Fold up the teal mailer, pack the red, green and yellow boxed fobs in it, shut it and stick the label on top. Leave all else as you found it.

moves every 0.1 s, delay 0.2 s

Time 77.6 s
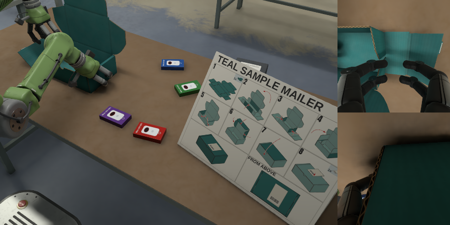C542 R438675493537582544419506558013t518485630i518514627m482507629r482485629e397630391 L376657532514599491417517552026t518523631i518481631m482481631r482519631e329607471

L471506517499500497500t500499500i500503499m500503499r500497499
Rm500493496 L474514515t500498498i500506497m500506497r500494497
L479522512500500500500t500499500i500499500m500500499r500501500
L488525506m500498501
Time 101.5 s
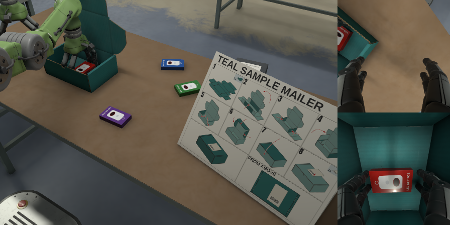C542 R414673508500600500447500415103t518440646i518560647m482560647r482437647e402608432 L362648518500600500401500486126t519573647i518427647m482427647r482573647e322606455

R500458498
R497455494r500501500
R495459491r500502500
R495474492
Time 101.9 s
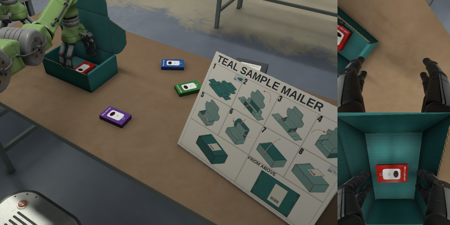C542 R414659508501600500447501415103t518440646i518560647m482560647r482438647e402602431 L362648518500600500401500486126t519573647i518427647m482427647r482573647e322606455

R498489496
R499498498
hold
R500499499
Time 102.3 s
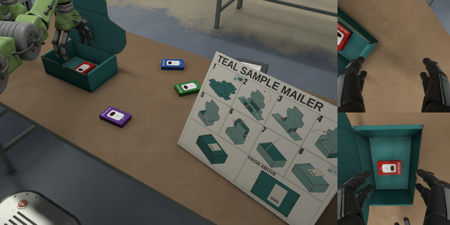C542 R413650506500600500447500415103t518440646i518560647m482560647r482440646e402600430 L362648518500600500401500486126t519573647i518427647m482427647r482573647e322606455

hold
hold
hold
hold
hold
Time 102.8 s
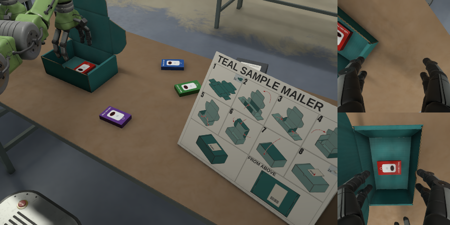C542 R413649506500600500447500415103t518440646i518560647m482560647r482440646e402599430 L362648518500600500401500486126t519573647i518427647m482427647r482573647e322606455

hold
R501497498e501496499 L500497499
R501492498e501497500 L500492499e500490500
R500484499e501483500 L500484499e500483500
R500477499e500473500 L500477498e500477500
R500472499e500470500 L500472498e501473501
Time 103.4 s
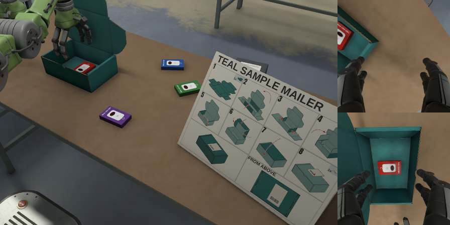C542 R413646506500600500447500415103t518440646i518560647m482560647r482440646e402596430 L362645518500600500401500486126t519573647i518427647m482427647r482573647e322602455

R499470498e501473501 L499470498e501472501
R499471498e501474501 L500471499e501473501
R500474499e501476501 L500474499e501475501
R501477499e501477501 L500476499e501477501
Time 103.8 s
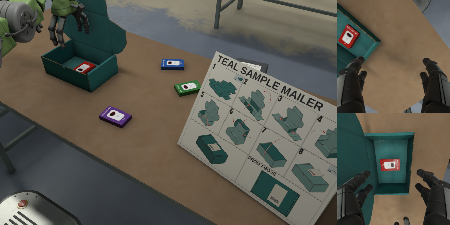C542 R413634505500600500447500415103t518440646i518560647m482560647r482440646e402584430 L362632518500600500401500486126t519573647i518427647m482427647r482573647e322590455

R500479499e501478500 L500479499e501479501
R500484499e500481500 L500484499e501482501
R500491499e500489500 L500491499e500490500
hold
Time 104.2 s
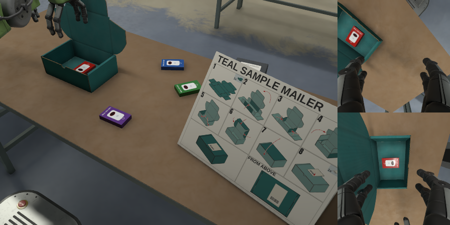C542 R413625506501600500447500415103t518440646i518560647m482560647r482440646e402575430 L362624518500600500401500486126t519573647i518427647m482427647r482573647e322581455

hold
hold
hold
R517498483500510500500t500499500i500502500m500501500r500499500
R534498468501520500500t500493500i500507500m500507500r500493500
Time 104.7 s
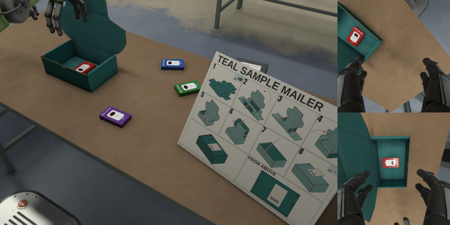C542 R413625506500600500447500415103t518440646i518560647m482560647r482440646e402574430 L362623518500600500401500486126t519573647i518427647m482427647r482573647e322580455

R543500462501525500500t500488500i500513500m500512500r500488500
R545499463500526500500m500511500r500489500
R546499465499526500500t500494500
R546499466499527500500
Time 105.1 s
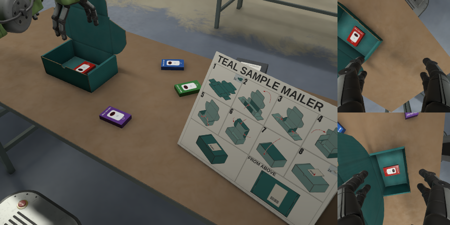C542 R427624494500600501426501433124t518430646i518570647m482570647r482430646e406578419 L362623518501600500401500486126t519573647i518427647m482427647r482573647e322580455

R546499468499528500500
R547499471499528500500
R549498475500528500500
R552497480500528499500
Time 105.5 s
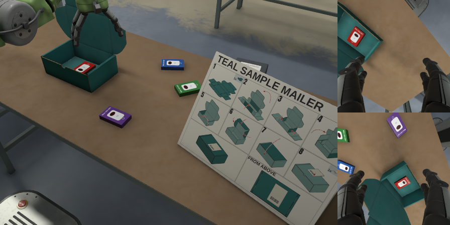C542 R447624480500600501405500468126t518427646i518573647m482573647r482426646e411579413 L362623518500600500401500486126t519573647i518427647m482427647r482573647e322580455

R553496486499527499500
R554495492499525499500e529490512
R555494497500524499500
R555494500501524499500
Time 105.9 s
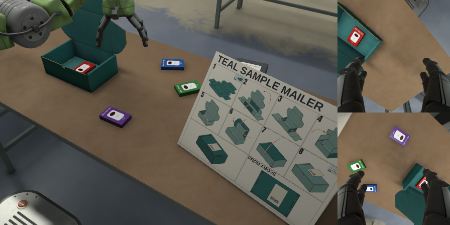C542 R469623472500600500400500508126t518427646i518573647m482573647r482426646e422577416 L362623518500600500401500486126t519573647i518427647m482427647r482573647e322580455

R554494502500524499500
R550494504500522499500
R531495503501514499500
R510497501
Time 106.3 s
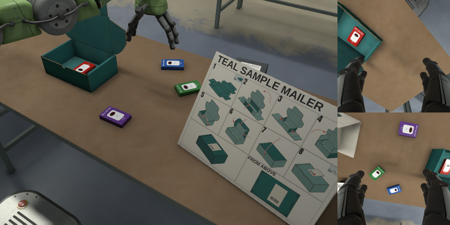C542 R493621472499600500409500542126t518427646i518573647m482573647r482426646e438572423 L362623518500600500401500486126t519573647i518427647m482427647r482573647e322580455

hold
hold
R498499500
hold
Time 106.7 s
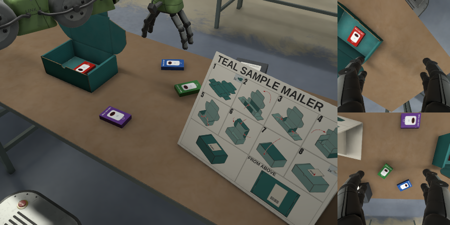C542 R498620473500600501413500550126t518427646i518573647m482573647r482426646e440571423 L362623518500600500401500486126t519573647i518427647m482427647r482573647e322580455

B500498500
B501494501
B501488502
B502481503
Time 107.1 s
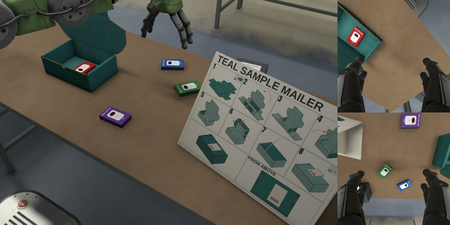C542 R498620473500600501413500550126t518427646i518573647m482573647r482426646e441571423 L362623518500600500401500486126t519573647i518427647m482427647r482573647e323580454

R501500497500500500500 B502474504
B503468506
B504463507
B505458507
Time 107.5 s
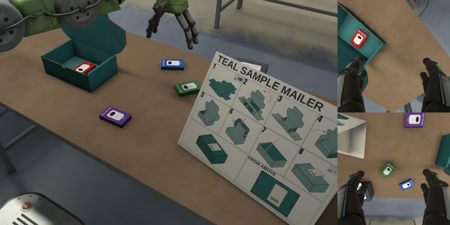C542 R505620471501600500413500549126t518427646i518573647m482573647r482426646e449571419 L368623514501600500401501485126t519573647i518427647m482427647r482573647e331580449

B505453508
B505449509
B505445510
B506442510
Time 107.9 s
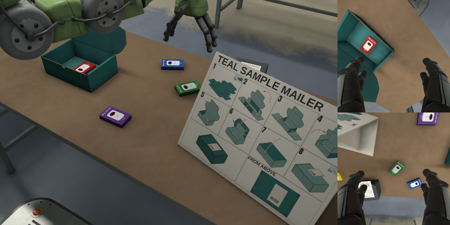C542 R520620466501600500411500547126t518427646i518573647m482573647r482426646e467571413 L383623506501600500402500482126t519573647i518427647m482427647r482573647e348580440

B506439510
R501500499 B507438510
B507436511
B507435511
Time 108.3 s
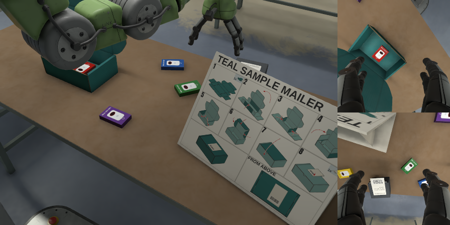C542 R541620460500600500410500544126t518427646i518573647m482573647r482426646e489571406 L402623496500600500402500480126t519573647i518427647m482427647r482573647e370580429

B507435511
B507436511
B507437511
B506439511
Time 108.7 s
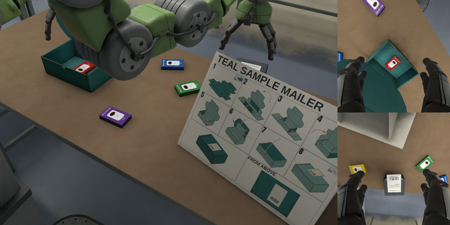C542 R565620454500600500409500541126t518427646i518573647m482573647r482426646e514571398 L425623485500600500403500476126t519573647i518427647m482427647r482573647e394580417

B506442510
B506446509
B505449509
B505453508
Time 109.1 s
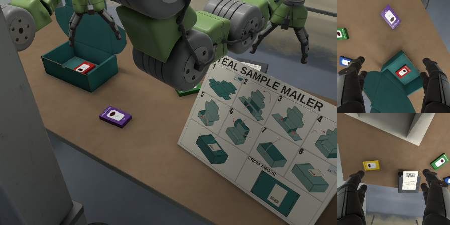C542 R586620449500600501408500538126t518427646i518573647m482573647r482426646e537571392 L445623476500600500404500473126t519573647i518427647m482427647r482573647e416580408

B504458507
B504464506
B503470505
B502475504
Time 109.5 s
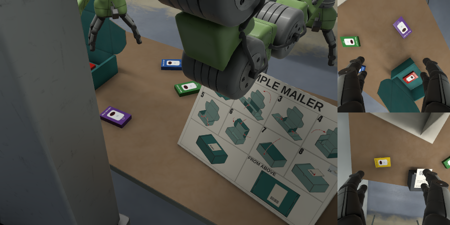C542 R602621447500600501407500536126t518427646i518573647m482573647r482426646e553571388 L461623470500600500404500471126t519573647i518427647m482427647r482573647e432580401

B501481503
B501488503
hold
hold
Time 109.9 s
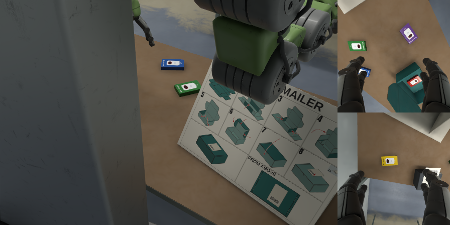C542 R610620445500600501406500535126t518427646i518573647m482573647r482426646e561571387 L469623467500600500405500470126t519573647i518427647m482427647r482573647e439580398

hold
hold
hold
hold
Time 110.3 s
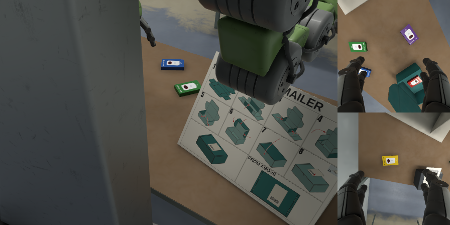C542 R610620445500600500406500535126t518427646i518573647m482573647r482426646e561571387 L468623467501600500405500470126t519573647i518427647m482427647r482573647e439580398

R502511498 L517509503
R502521497 L532520508
R502526497500499500500 L538525511
R502525498 L538524511
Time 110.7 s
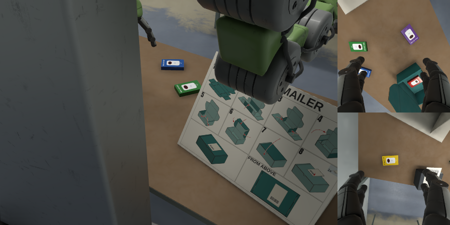C542 R611623445500600500406500535126t518427646i518573647m482573647r482426646e561574386 L473626468500600500405500470126t519573647i518427647m482427647r482573647e442582401

R502525497 L538524510501499500500
R502525496 L538523509
R502525496500499500500 L539523509
R502525497 L539524509
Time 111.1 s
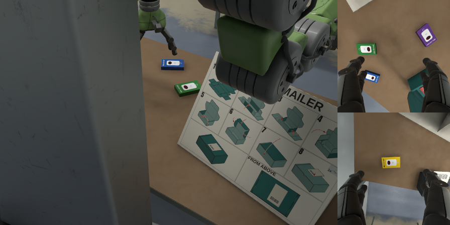C542 R612635444500600500406500534126t518427646i518573647m482573647r482426646e561578385 L490636473499600499405499469126t519573647i518427647m482427647r482573647e451584409

R502525497 L538524510
R503525497 L538524510
R502524497 L537523510
R502521498500499500500 L533520509501499499500
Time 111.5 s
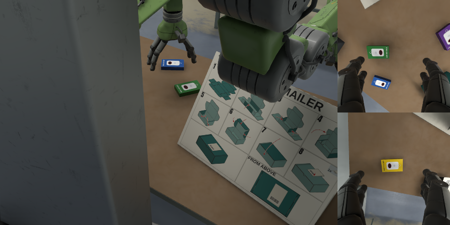C542 R613646443500600500406500533126t518427646i518573647m482573647r482426646e562582385 L507646477499600499405499469126t519573647i518427647m482427647r482573647e461584417

R500513498 L521513505
R499505498 L509505501
L501501499
hold
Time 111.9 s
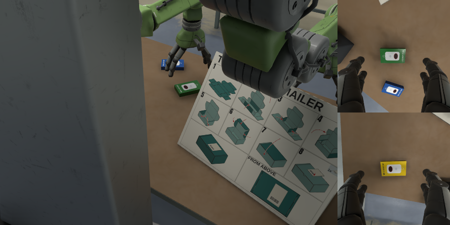C542 R615654443500600500405500532126t518427646i518573647m482573647r482426646e563583385 L519654480499600500405499468126t519573647i518427647m482427647r482573647e468582422

hold
hold
hold
hold
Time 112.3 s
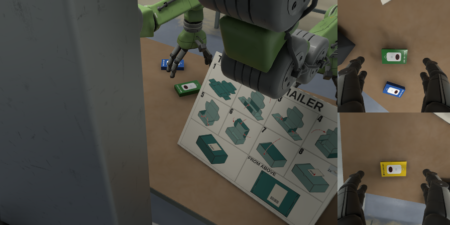C542 R614654442500600500405500532126t518427646i518573647m482573647r482426646e563583385 L519654480500600500405500468126t519573647i518427647m482427647r482573647e468582422

L498499500
R497498500 L497498500
L497498499
hold
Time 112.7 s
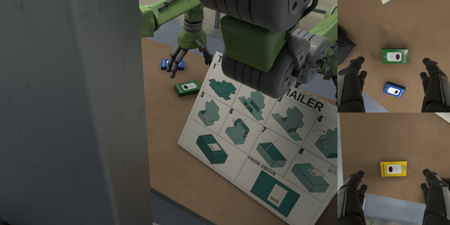C542 R615654442500600500405500532126t518427646i518573647m482573647r482426646e563583385 L519654480500600500405500468126t519573647i518427647m482427647r482573647e468582422

hold
hold
R499520499t500506500i500496500m500495500r500505500 L499520498500499500500t500496500i500505500m500504500r500496500
R500539498t500512500i500490500m500490500r500511500 L498540497500498500500t500490500i500511500m500510500r500490500
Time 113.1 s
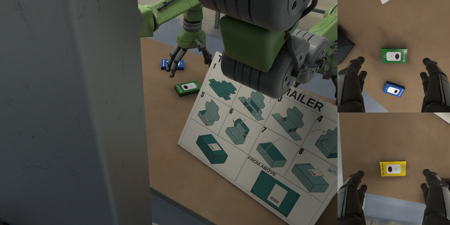C542 R614654443500600500405500532126t518427646i518573647m482573647r482426646e562583385 L519654480500600500405500468126t519573647i518427647m482427647r482573647e468582422

R499544498t500512500i500489500m500489500r500512500 L498545498t500489500i500511500m500511500r500489500
R500536500t500509500i500490500m500489500r500511500 L499537499t500491499i500511499m500510499r500490499
R499526500t500506500i500490499m500489500r500511500 L499525499t500494499i500511499m500510499r500490499
R498515499t500504500i500490500m500489500r500511500 L498516498t500495500i500511500m500511500r500489500
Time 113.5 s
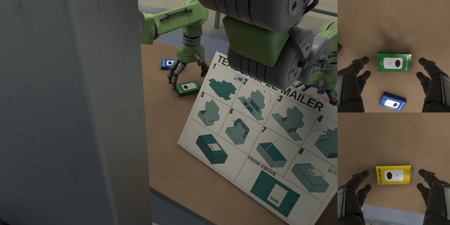C542 R614671443499600499405500532104t518440647i518561647m482560647r482440647e565584388 L519671480499600500406499467105t519561647i518440647m482440647r482561647e470585424

R498506498t500505500i500490500m500491500r500504500 L498507499t500494500i500505500m500505500r500495500
R498501498t500506500i500496500m500496500 Lt500493500i500505500m500505500r500495500
Rt500505500i500501500m500500499r500501500 Lt500492500i500501500m500500499r500499500
Rt500500501i500494500m500493500r500509500 Lt500501501i500508501m500507501r500493501
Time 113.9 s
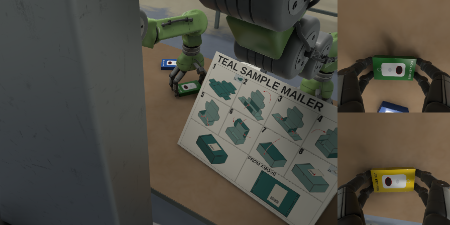C542 R614675443500600500405500532089t518446647i518552647m482552647r482446647e566584389 L519675480500600500406500467090t519554647i518448646m482447647r482553647e471585425

Rt500504501i500485500m500485500r500516500 Lt500497501i500516500m500516500r500486500
Rt500508501i500480500m500480500r500520500 Lt500492501i500521500m500521500r500480500
Ri500482500 Li500518500m500518500
Rm500483500
Lm500516500
R499498499 L499498499
R499493499 L499493499
